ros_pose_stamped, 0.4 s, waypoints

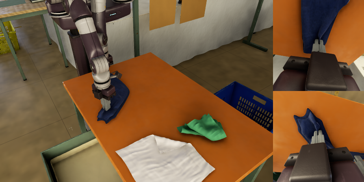R 558 -205 820, 1 0 -100, -93 -38 -1, 3. L 333 -102 820, 0 0 -100, 6 -100 0, 4. Base. Camera 1256 -465 1481, -67 41 -62, 54 84 -3
right_pose: {position: {x: 0.5576, y: -0.2054, z: 0.8201}, orientation: {x: -0.830, y: 0.558, z: -0.002, w: 0.004}}
right_gripper: {position: 0.0028}
left_pose: {position: {x: 0.3327, y: -0.1024, z: 0.8204}, orientation: {x: -0.999, y: -0.032, z: 0.000, w: 0.000}}
left_gripper: {position: 0.0037}
base: {forward: 0.0000, left: 0.0000, turn_left: 0.000}

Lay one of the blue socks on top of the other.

right_pose: {position: {x: 0.5576, y: -0.2054, z: 0.8200}, orientation: {x: -0.830, y: 0.558, z: -0.002, w: 0.005}}
right_gripper: {position: 0.0379}
left_pose: {position: {x: 0.3323, y: -0.1026, z: 0.8205}, orientation: {x: -0.999, y: -0.032, z: 0.000, w: 0.001}}
left_gripper: {position: 0.0357}
base: {forward: -0.0001, left: 0.0001, turn_left: 0.000}
